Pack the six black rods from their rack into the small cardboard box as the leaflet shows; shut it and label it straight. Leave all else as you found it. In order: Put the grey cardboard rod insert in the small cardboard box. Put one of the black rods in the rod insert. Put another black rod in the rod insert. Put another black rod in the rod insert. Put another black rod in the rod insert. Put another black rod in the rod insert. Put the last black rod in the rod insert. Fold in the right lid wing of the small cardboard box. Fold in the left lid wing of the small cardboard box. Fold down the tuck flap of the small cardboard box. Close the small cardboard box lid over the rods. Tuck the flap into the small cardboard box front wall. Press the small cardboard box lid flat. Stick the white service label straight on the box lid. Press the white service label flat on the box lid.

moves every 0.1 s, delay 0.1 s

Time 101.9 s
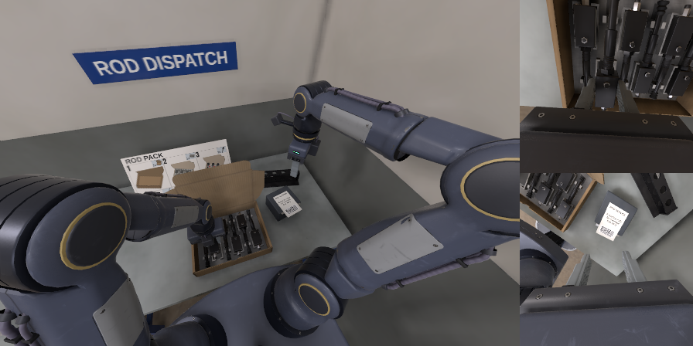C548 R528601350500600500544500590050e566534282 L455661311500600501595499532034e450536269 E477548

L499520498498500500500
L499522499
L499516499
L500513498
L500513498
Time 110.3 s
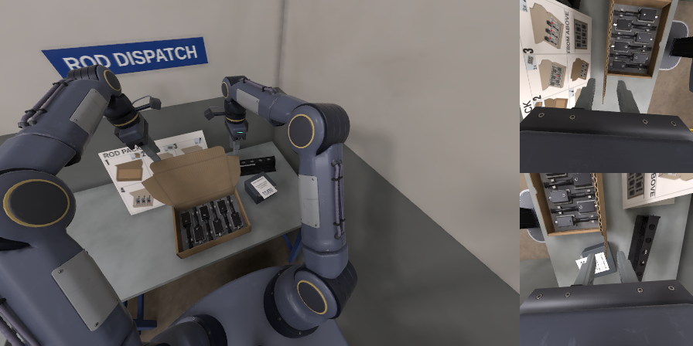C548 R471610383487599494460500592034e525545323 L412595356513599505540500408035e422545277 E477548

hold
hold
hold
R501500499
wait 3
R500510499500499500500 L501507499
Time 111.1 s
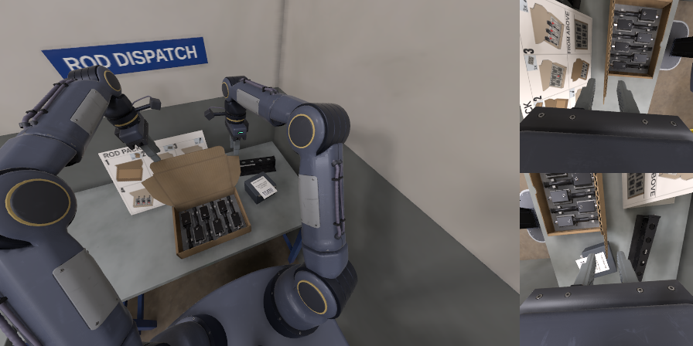C548 R472611383487599494460500592034e525545323 L412595357513599506540500408035e422545277 E477548

R500520499 L501515500e503501502
R501527500500499500500 L501521500
R501524500 L501521499
R500516499 L501520498
R500506498501500500466 L500518498500500500466
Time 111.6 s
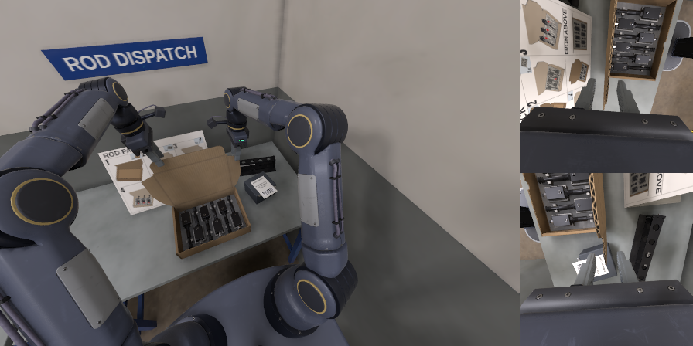C548 R472620383487599494459500591034e525546324 L413603357513599506540500409035e422545277 E477548

L500510499
R500498499500500500500
R500499499
hold
hold
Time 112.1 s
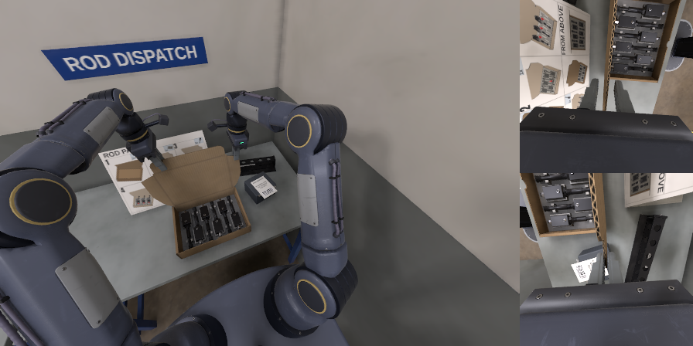C548 R472621383487599494459500591003e525546325 L413608357513599505540500408018e422545277 E477548

hold
hold
L500500498502500501500
L501500497508500504500
L502500496516500507500
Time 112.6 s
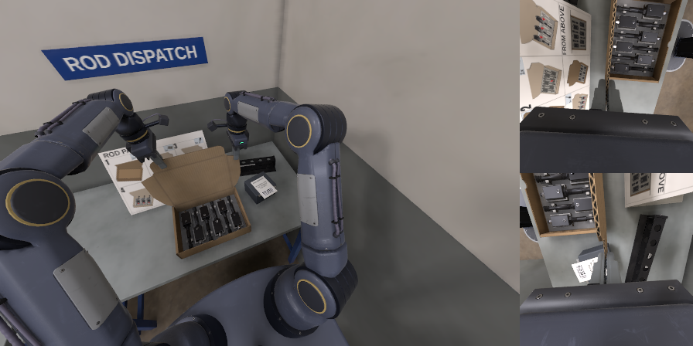C548 R472621383488599494459500591002e525546325 L413608357512599507540502409002e422544276 E477548

L502501495524500510500
L502502494528500512500
L501502494530500513500
L501503495530500513500
L500503496526500511500
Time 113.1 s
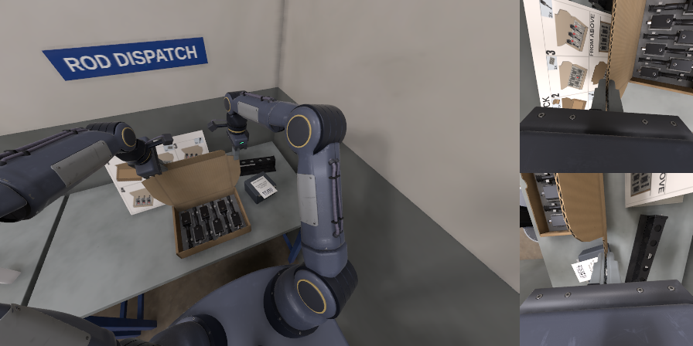C548 R471621383487599494459500591002e525546325 L414608355494587549535548420002e423534254 E477548

L500502497520500509500
L500501498512500505500
L499500499503500502500
L498499501494499498500
L498499502486499494500
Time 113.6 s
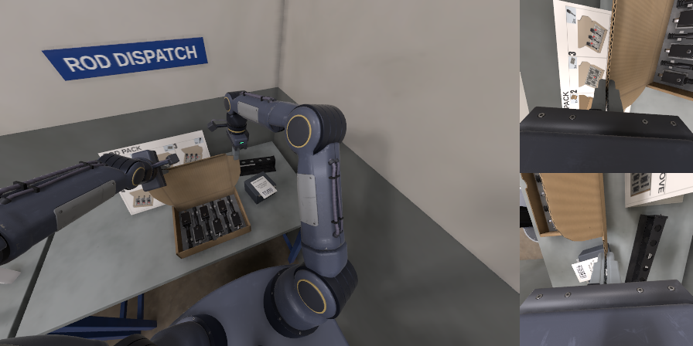C548 R471621383487599494459500591002e525546325 L414609354486573567529568433002e426531244 E477548

L497498503479499492500
L497498503474500490532
L498498503475500490500
L498499503478500491500
L499498503481500492500
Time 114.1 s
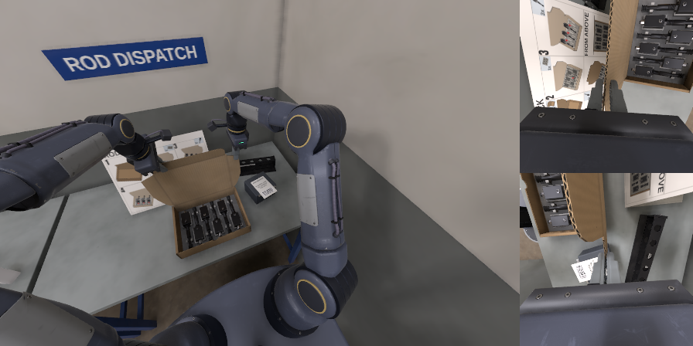C548 R471621383488599494459500591002e525547325 L413608355501594534538531413018e422535257 E477548

L497500501482500493500
L486509496486500494500
L474518490490500496500
L466523486494500498500
L466524485496500499500
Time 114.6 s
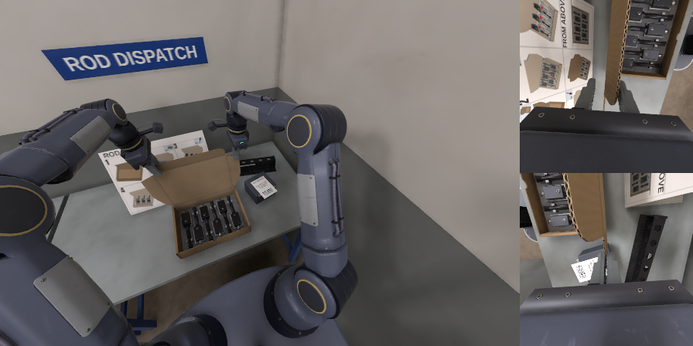C548 R472621383487599494459500591002e525546325 L406613354511599509540504408034e419543272 E477548

L470521487498500499500
L475518489498500499466e491506504
L485510493
L495503497
hold
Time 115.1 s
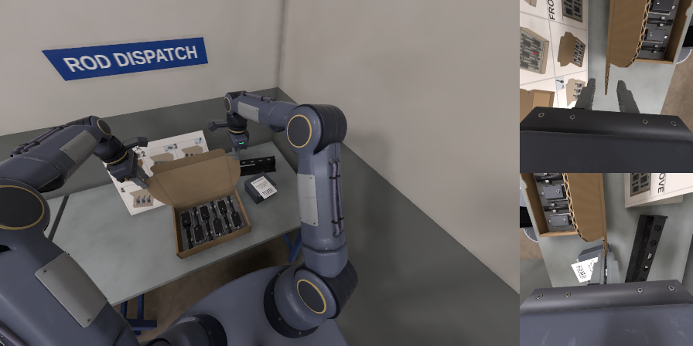C548 R472622383487599494459500591002e525546325 L394622349513599505540500408034e413546273 E477548

hold
hold
hold
hold
R501500498500501500500 L501500498500498500500
R501500496500509500500 L502500496500491500500
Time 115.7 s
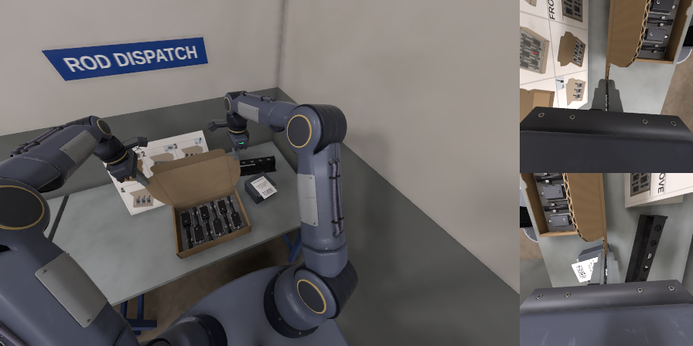C548 R472622383487599494459500591002e525546325 L394622349513599505540500408002e413546273 E477548

R502500493500518500500 L503500494500481500500
R502500490500529500500 L506500492500471500500
R501500488500535500500 L508500491500465500500
R500500487500539500500 L510500491500461500500
R498500487500540500500e493490481 L511500492499460500500
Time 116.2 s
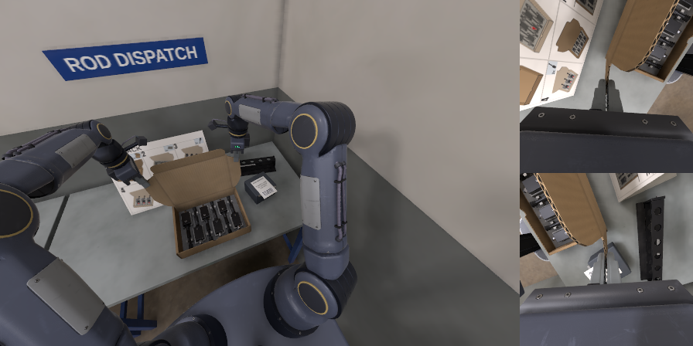C548 R472622380486599500495500600002e526542320 L396622346510599510570500429002e416542269 E477548

R496500487499541500500e489491481 L512500494499459500500
R494500487499540500500 L512500496499459500500
R493500488499540500500 L513500497499459500500
R492500489500540500500 L513500499499459499500
R490500490500540500500 L513500501499459499500e525498506
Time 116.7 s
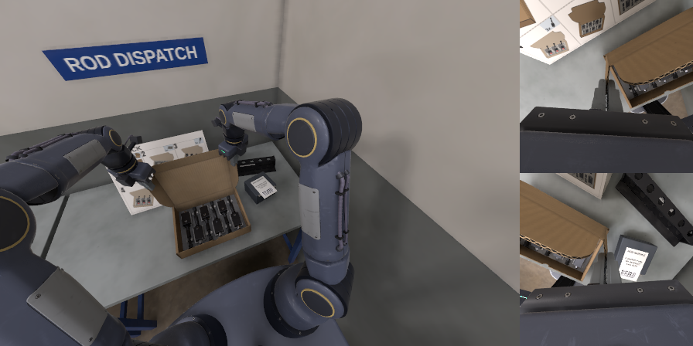C548 R470621374489599509561500579002e522538310 L401622344501599514600501491002e425537265 E477548

R489500491499540500500 L513500502499459500500
R488500493499540501500 L512500504499460500500
R488500494500539501500 L511500505500461499500
R487500496500540500500 L511500507500460499500
R487500498500539500500 L509500508500461499500
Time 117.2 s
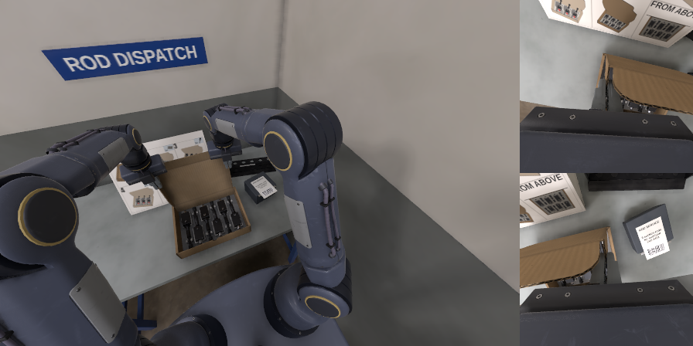C548 R465621371497599514598500521002e512537304 L407622345491599511581500558002e437537269 E477548

R489500499500532500500 L507500508500467499500
R492500499500523501500 L505500505500476500500
R495500498501513500500 L503500502499486501500
hold
R499500497500501499500
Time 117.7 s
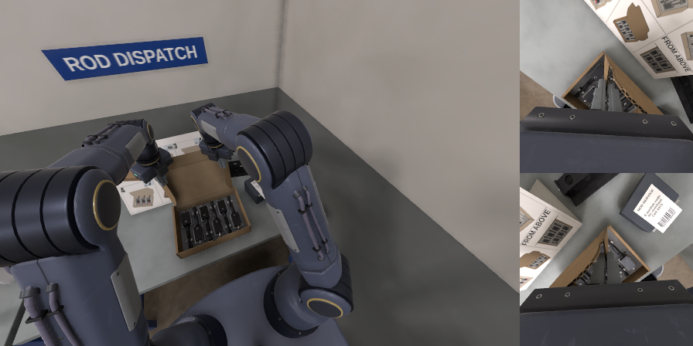C548 R461621371503599513596501472002e503540302 L410622348488599507544499590002e444539274 E477548

hold
R499500497500499499500 L500500499499501500500
R502500497500492499500 L499500497499508500500
R504500497500483499500 L498500494499517501532
R507500497500474499500 L495500492499526501500
R509500498500468500500 L494500492499532500500
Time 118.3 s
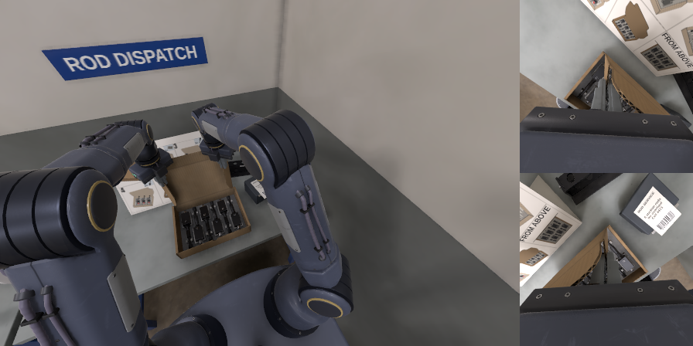C548 R462621371502599514598500481002e505539302 L410622348488599508553499585002e443539273 E477548

R510500499500465500500 L493500493499532500500
R510500500500465500500 L493500494500530500500
R510500502500464500500 L492500494500529500500e485498494
R509500503500465500500 L492496495500527500500
R509500504500466499500 L494478497500521500500
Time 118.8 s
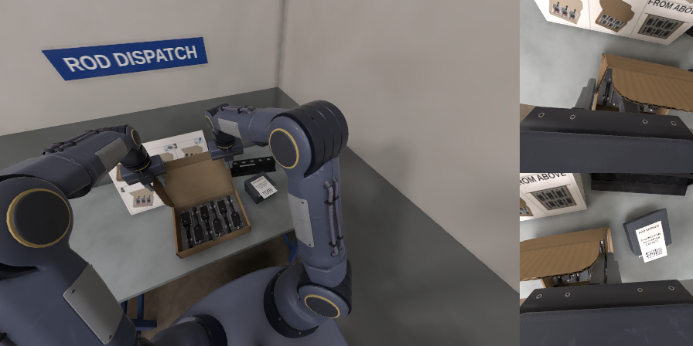C548 R467621371494599513591500540002e517537306 L406622344494599513590500545034e434536268 E477548

R508500505500466499500e511503510 L497458499500514499466
R507500505500472500500 L506445504501506497500
R505500504500478500500 L517444511503501494500
R503500502500488500500 L536461525505498487500
R501500500 L551479537507497481500
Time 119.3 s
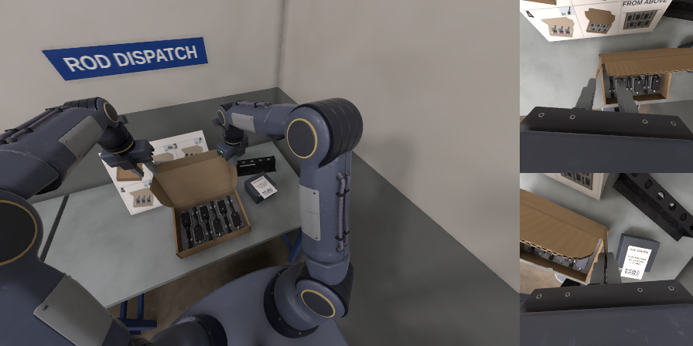C548 R471621374488599508559500581002e523538311 L407602346500599515597496524026e431535263 E477548

L558492543508496478500
L558494544508496478500
L558496543508496478500
L552501538508497480500e504512522
L536514524506498486500
